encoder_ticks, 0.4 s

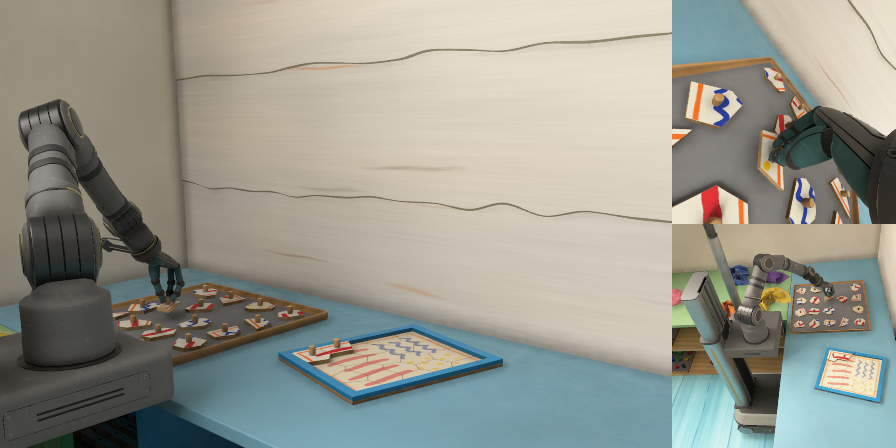R joints -70 43 -25 95 -28 20 71, 445 362 814, 0 0 -100, 99 13 0, 5, tips 13 30 105, 18 47 105, 3 48 105. Torso joints 500. Base. Camera -424 -1091 1228, 68 71 -16, 72 -69 -3
1254,2539,1759,3131,1733,2278,2859,5,13,30,105,18,47,105,3,48,105,500,0,0,2048

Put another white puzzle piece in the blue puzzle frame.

1260,2512,1766,3133,1735,2298,2842,0,13,36,103,18,42,103,3,45,104,500,0,0,2048
